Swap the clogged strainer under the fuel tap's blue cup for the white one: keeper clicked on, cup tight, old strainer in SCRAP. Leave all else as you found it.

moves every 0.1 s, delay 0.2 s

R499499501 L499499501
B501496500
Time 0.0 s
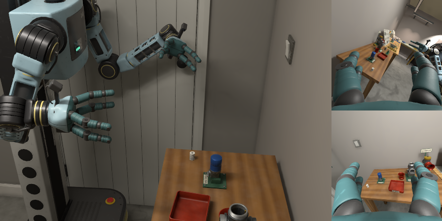C529 R463606437600507506505516401112t519434631i519566631m481566631r481434631e381645490 L511612551514507401411457484112t519566631i519434631m481434631r481566631e438647619

B504486500
B508473500
B512461500
B515452500
B516446500
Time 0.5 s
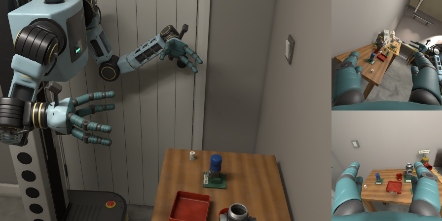C529 R464605433600507506505515401112t519434631i519566631m481566631r481434631e382645484 L512612547515507401411457484112t519566631i519434631m481434631r481566631e440647613

B517443500
B517444501
B515448501
B513456500
B510466500
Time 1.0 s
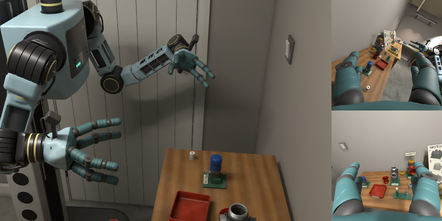C529 R472606399600507507506516401112t519434631i519566631m481566631r481434631e389645455 L519612512515507401411457484112t519566631i519434631m481434631r481566631e446647584

B506479500
B502491500
hold
hold
hold
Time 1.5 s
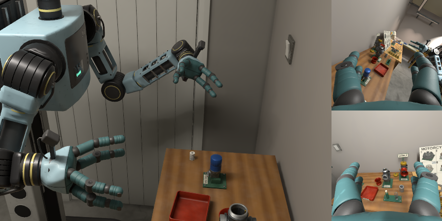C529 R475606386600507507506516401112t519434631i519566631m481566631r481434631e392645439 L522612499515507401411457484112t519566631i519434631m481434631r481566631e449647568

hold
hold
hold
hold
R511502497500501504500t500506500i500494500m500494500r500506500
